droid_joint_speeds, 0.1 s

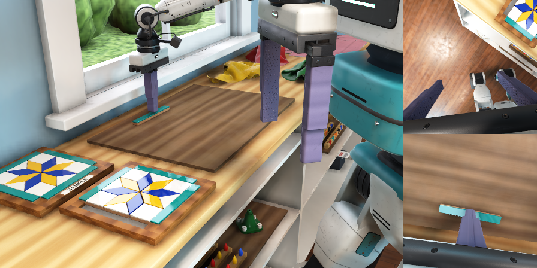R joints 80 75 -96 73 -88 74 -140, 437 -564 42, 0 0 -100, 66 75 0, 0. L joints 102 49 -80 125 107 -100 78, 340 180 252, 0 0 -100, 0 -100 0, 128. Torso joints 338. Base. Camera 571 701 485, -20 -90 -39, -97 22 -2

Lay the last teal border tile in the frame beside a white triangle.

[0.01, 0.01, 0.02, 0.01, 0.00, 0.03, 0.35, 0.77, 0.00, 0.00, 0.00, 0.00, 0.00, 0.00, 0.00, 0.00, 0.000, 0.000, 0.000, 0.00]
